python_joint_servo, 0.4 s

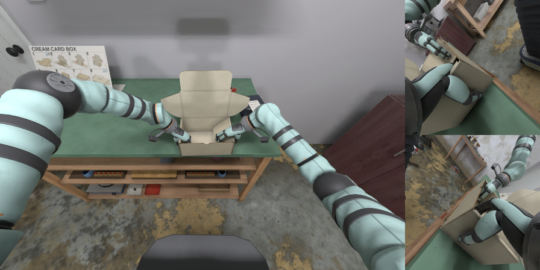R joints 46 29 -27 76 109 -91 -38, 527 -101 870, 6 15 -99, -3 99 14, 58, tips 13 8 105, 17 79 106, 3 77 105. L joints 100 35 -129 73 -15 37 72, 526 95 842, 7 8 -99, 10 99 8, 3, tips 13 -26 103, 18 -43 104, 2 -41 104. Torso joints 266. Base. Head 1 44. Camera 128 1 1390, 65 1 -76, 1 -100 0
right.servo_j([0.808, 0.514, -0.467, 1.324, 1.901, -1.589, -0.669])
right.gripper.move(0.058)
right.move_thumb(0.013, 0.008, 0.105)
right.move_index(0.017, 0.079, 0.106)
right.move_middle(0.003, 0.077, 0.105)
left.servo_j([1.746, 0.608, -2.258, 1.282, -0.258, 0.639, 1.249])
left.gripper.move(0.003)
left.move_thumb(0.013, -0.026, 0.103)
left.move_index(0.018, -0.043, 0.104)
left.move_middle(0.002, -0.041, 0.104)
torso.move(0.266)
base.move(0.000, 0.000, 0.000)
head.move(0.012, 0.765)

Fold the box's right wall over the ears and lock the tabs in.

right.servo_j([0.824, 0.522, -0.498, 1.329, 1.865, -1.602, -0.632])
right.gripper.move(0.047)
right.move_thumb(0.013, 0.013, 0.105)
right.move_index(0.017, 0.075, 0.106)
right.move_middle(0.003, 0.072, 0.105)
left.servo_j([1.742, 0.605, -2.259, 1.279, -0.260, 0.635, 1.246])
left.gripper.move(0.000)
left.move_thumb(0.011, -0.051, 0.093)
left.move_index(0.016, -0.023, 0.093)
left.move_middle(0.005, -0.031, 0.098)
